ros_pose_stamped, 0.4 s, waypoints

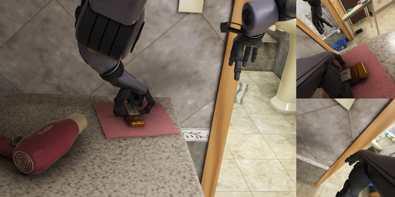R 620 57 106, 0 0 -100, 100 0 0, 96, tips 15 -12 123, 26 105 124, 5 106 125, -16 106 122, -40 102 103. L 423 334 7, 0 0 -100, -59 81 0, 21, tips 15 -22 109, 23 -71 110, 5 -45 63, -12 -43 56, -28 -40 51. Camera -462 206 506, 89 9 -44, 14 -99 8
right_pose: {position: {x: 0.6203, y: 0.0568, z: 0.1063}, orientation: {x: 0.707, y: 0.707, z: 0.000, w: 0.000}}
right_gripper: {position: 0.0960}
right_thumb: {thumb_x: 0.0150, thumb_y: -0.0120, thumb_z: 0.1231}
right_index: {index_x: 0.0259, index_y: 0.1054, index_z: 0.1244}
right_middle: {middle_x: 0.0050, middle_y: 0.1063, middle_z: 0.1253}
right_ring: {ring_x: -0.0161, ring_y: 0.1062, ring_z: 0.1217}
right_little: {little_x: -0.0397, little_y: 0.1020, little_z: 0.1032}
left_pose: {position: {x: 0.4226, y: 0.3341, z: 0.0072}, orientation: {x: 0.312, y: -0.950, z: -0.002, w: 0.000}}
left_gripper: {position: 0.0208}
left_thumb: {thumb_x: 0.0149, thumb_y: -0.0220, thumb_z: 0.1086}
left_index: {index_x: 0.0231, index_y: -0.0709, index_z: 0.1097}
left_middle: {middle_x: 0.0050, middle_y: -0.0447, middle_z: 0.0628}
left_ring: {ring_x: -0.0118, ring_y: -0.0428, ring_z: 0.0561}
left_little: {little_x: -0.0277, little_y: -0.0402, little_z: 0.0509}

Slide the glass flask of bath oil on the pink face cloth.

right_pose: {position: {x: 0.6202, y: 0.0570, z: 0.1063}, orientation: {x: 0.707, y: 0.707, z: 0.000, w: 0.000}}
left_pose: {position: {x: 0.4222, y: 0.3341, z: 0.0061}, orientation: {x: 0.311, y: -0.950, z: -0.003, w: 0.000}}
left_gripper: {position: 0.0225}
left_thumb: {thumb_x: 0.0149, thumb_y: -0.0210, thumb_z: 0.1086}
left_index: {index_x: 0.0231, index_y: -0.0714, index_z: 0.1102}
left_middle: {middle_x: 0.0050, middle_y: -0.0448, middle_z: 0.0627}
left_ring: {ring_x: -0.0116, ring_y: -0.0428, ring_z: 0.0560}
left_little: {little_x: -0.0275, little_y: -0.0402, little_z: 0.0509}
